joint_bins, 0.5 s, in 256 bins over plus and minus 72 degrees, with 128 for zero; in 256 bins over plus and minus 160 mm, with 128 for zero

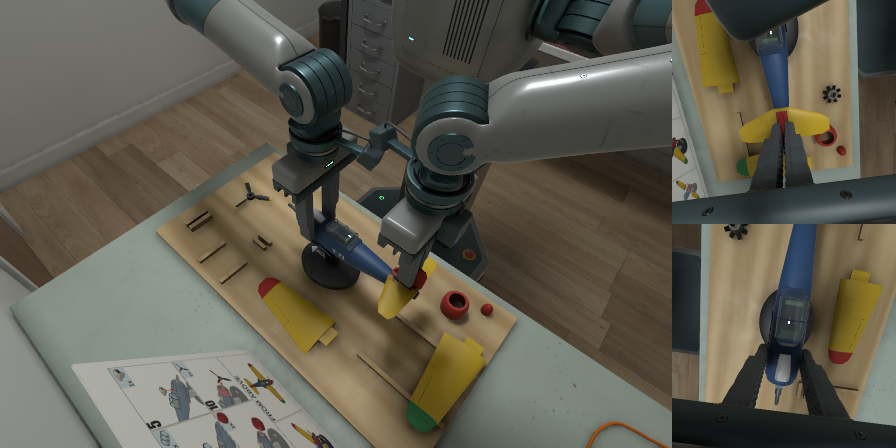R joints 98 9 -99 98 -83 81 -3, 545 61 908, 0 0 -100, 100 1 0, 42. L joints 123 41 -128 115 -73 68 153, 543 241 947, 0 1 -100, -100 -1 0, 4. Torso joints 645. Base. Camera 833 349 1427, -47 -40 -79, -67 74 2

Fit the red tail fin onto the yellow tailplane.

128 128 128 128 128 128 128 53 127 128 128 128 127 127 129 0 128 128 128 128
